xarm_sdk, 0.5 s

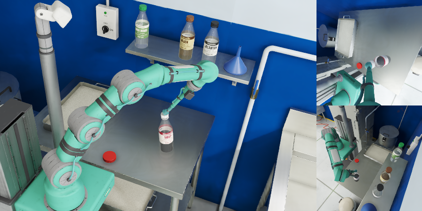R 291 514 235, -49 -10 -87, 78 40 -49, 40. Camera 664 -753 1365, -24 73 -64, 93 36 6
arm.set_servo_cartesian([291.2, 513.7, 235.0, -150.7, -6.9, 113.3])
arm.set_gripper_position(850)

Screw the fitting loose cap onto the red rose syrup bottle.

arm.set_servo_cartesian([291.4, 513.8, 236.2, -150.8, -6.9, 113.3])
